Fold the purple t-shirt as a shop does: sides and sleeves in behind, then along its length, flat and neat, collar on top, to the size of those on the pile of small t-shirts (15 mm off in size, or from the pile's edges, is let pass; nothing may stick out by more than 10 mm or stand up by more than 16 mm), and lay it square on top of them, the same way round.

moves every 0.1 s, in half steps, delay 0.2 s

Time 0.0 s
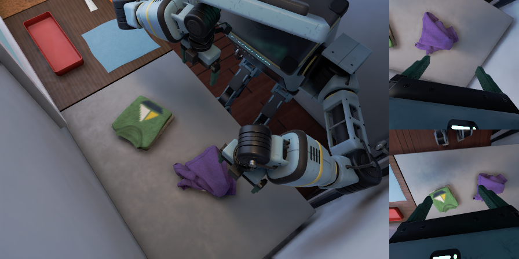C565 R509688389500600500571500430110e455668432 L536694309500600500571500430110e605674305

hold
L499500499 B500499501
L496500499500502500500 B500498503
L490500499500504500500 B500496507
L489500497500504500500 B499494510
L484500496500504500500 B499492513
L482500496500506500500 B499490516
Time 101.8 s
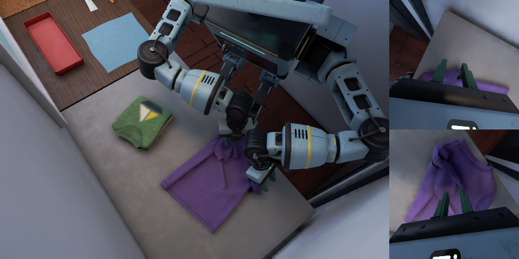C565 R542746350501598482600500506026e474686399 L570739313536588470436500423034e625674327

R503504494497498500500
hold
hold
R501510501
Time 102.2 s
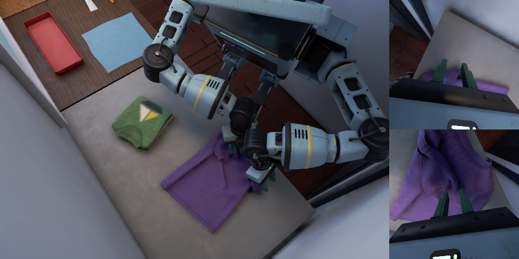C565 R545750346503597477599500513026e477688398 L570739313536588470436500423034e625674327

R500520503
R500524503
R500524503
R503526503
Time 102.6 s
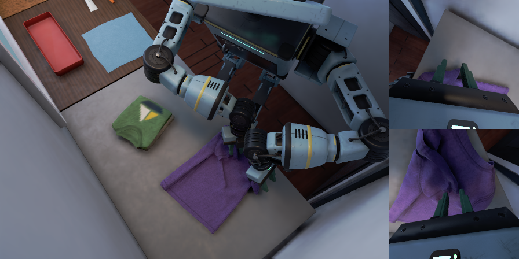C565 R545753347503597477599500513026e477689398 L570739313536588470436500423034e625674327

R503524503
hold
R499504501
hold
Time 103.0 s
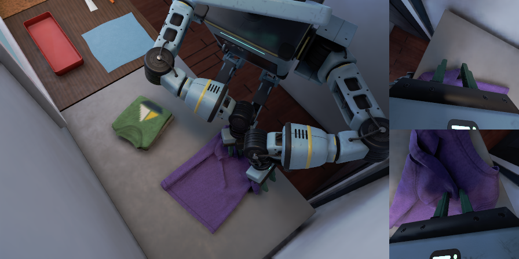C565 R545758347503597477599500513026e477692398 L570739313536588470436500423034e625674327

R500500500
hold
R500500500500500500474
R500500500
hold
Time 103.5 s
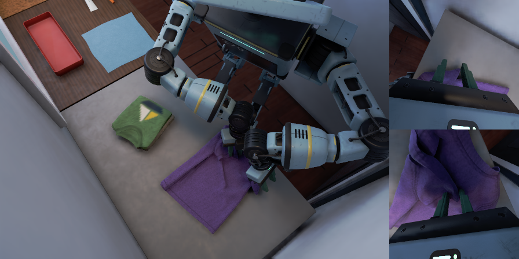C565 R545758347503597477599500513026e477693398 L570739313536588470436500423034e625674327

hold
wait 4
R499488501501504499500 L500500500500500500486
R496472504501510496500
R490458507504516493500
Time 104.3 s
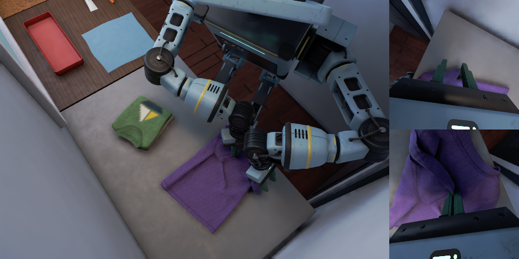C565 R545758347503597477599500513002e477693398 L570739313536588470436500423034e625674327

R487452510507520493500
R486450514510526493500
R483454520511530494500
R478458523510534496500
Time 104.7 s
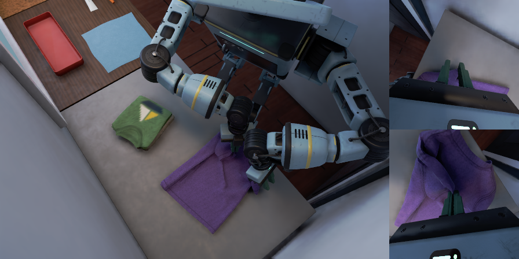C565 R544750349505598479600496502002e474689399 L570739313536588470436500423020e625674327

R476460524510534496500
R475466526511534497500
R476472527511536497500
R475480526510536498500 L497500503503500503500
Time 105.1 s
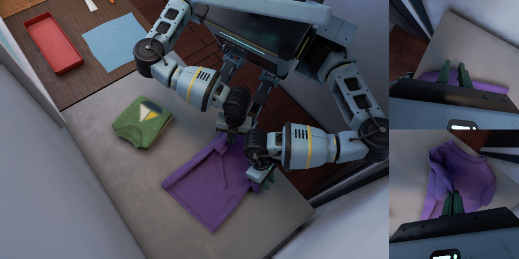C565 R539740354505599485597492478002e470685401 L570739313536588470436500423020e625674327

R475488526510534498500 L496500507504500504500
R475492526508534500500 L493500516504502507500
R475492526507536501500e479484513 L489500526504502507500
R473492524507536501500e479488513 L486498534507502507500
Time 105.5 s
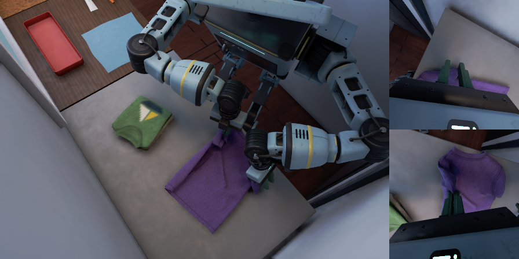C565 R534735359503600491588493452002e465683403 L569739314535589471436500423020e625674327

R473494524507536501500e479496513 L482498538507502507500
R474496527507536501500e478498514 L482500541507502507500
R474496527507536501500e482494513 L484500543507502507500
R475500526506536500500 L485502544506502506500
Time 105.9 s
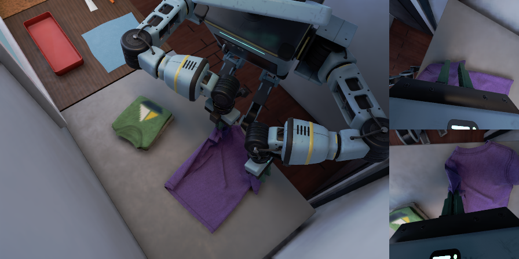C565 R528734365501600496571496430002e460681406 L566739321529592475434500424020e626674327

R475506526503536500500 L484504546506500506500
R474510527503536500500 L484510548506500506500
R474514527501536501500 L482514553504500507500
R475520526501536501500 L482518553504500507500
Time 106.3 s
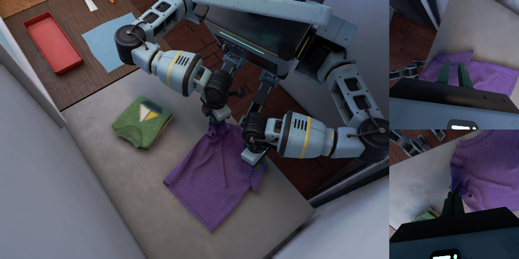C565 R522734371500600499550499413002e455681410 L563739331525594478434500425020e624675327

R473522524500536500500 L484522551506500506500
R473524524500536500500 L487524548506500506500e480508497
R476526524500536500500 L488524544506500506500
R478530523500536500500 L489526537504500504500
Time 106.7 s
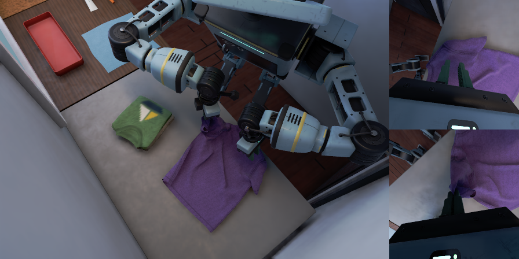C565 R517738376499600500524500403002e449683414 L559743342520596481434500425020e619677326

R479536522500536500500 L492532534503500503500
R479542522500536500500 L492534528503500503500
R481548520500534500500 L493536524503500503500
R483542514500528500500 L497530517503500503500
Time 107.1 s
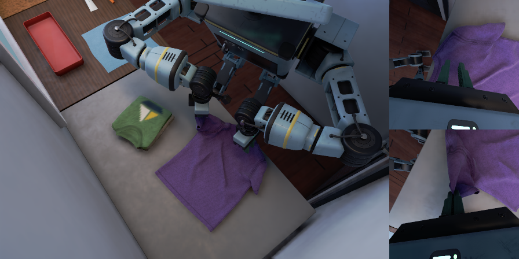C565 R512744381500600500497500400002e444686419 L557749350517597484434500425020e615680325

R490532510500520500500 L499524513
R494516506500510500500
R499504501500504500500 L499504501
R500500500 L500500500
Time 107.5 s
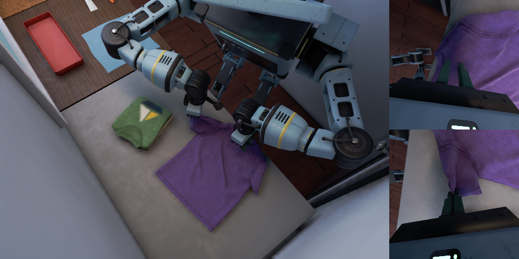C565 R508753385500600500476500403002e441692423 L556755354515598486434500425020e613685325

hold
hold
L500502500
hold
L501504499
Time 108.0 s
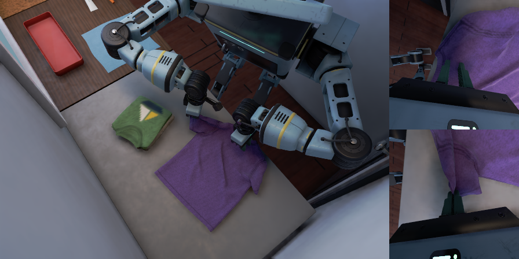C565 R508754385500600500474500403002e441692423 L556756355515598486434500425020e613685325

L501504499
L500504500
L500504500
L500504500
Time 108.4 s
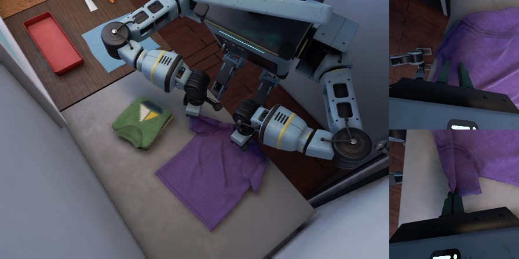C565 R508754385500600500475500403002e441692423 L556757354515598486434500425020e613685325

L501504499
hold
hold
hold
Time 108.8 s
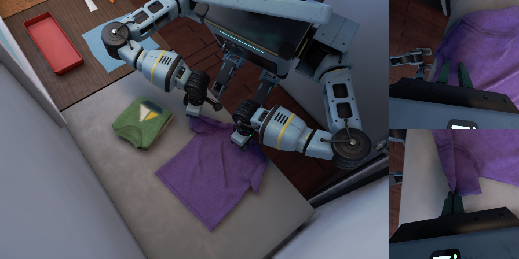C565 R508754385500600500475500403002e441692423 L556757354516598486434500425020e613686325

R500496500 L499486499
R501492499 L500472497
R504486499501496499500 L501458493
R506480497501492499500 L505452486500500497500
R508468494500486500500 L509452470497500494500
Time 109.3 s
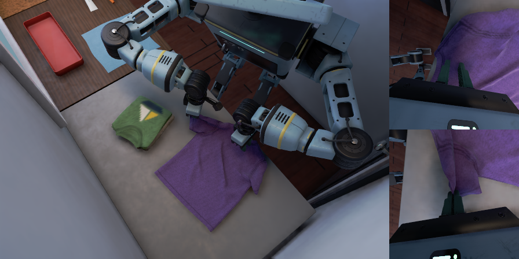C565 R508753385500600500475500403002e441692423 L556755354515598486434500425020e613684325

R513462490500478500500 L513458455493500493500
R517460486500472500500 L516466446491500492500
R518460484500470500500e517470480 L519472443493498490500
R521462481500468500500 L519476440493500490500
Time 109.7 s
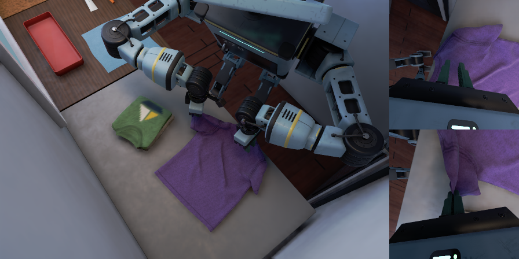C565 R510747384500600500485500401002e442688421 L558745348518597483433500425020e617679326

R524464478500466500500 L517476439490500490500
R524468476500464500500 L518482442490500490500e509480506
R524472476500464500500 L518486445490500490500
R525478474499464499500 L516492449491500492500
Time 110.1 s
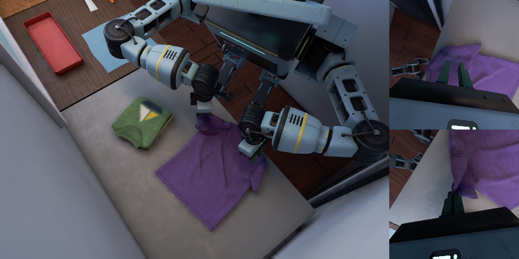C565 R514738379500600500510500400002e447683417 L562739335525594478434500425020e621676326

R527484476497464497500 L516496454494500494500
R525488477496466499500 L515500459496498496500
R525488477496466499500 L515500462496498496500
R524490476494464497500 L514500463496500496500
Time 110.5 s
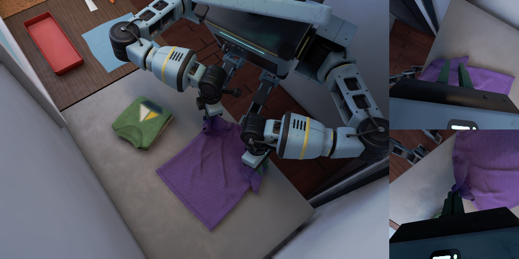C565 R520733374501600500536499407002e452681412 L566737324531591473434500425020e624674327

R524492476494464497500 L512500467496500496500
R525496477496466496500 L509500473496498496500
R525498477496466496500 L507500479
R524500476493466499500 L504500484499500499500
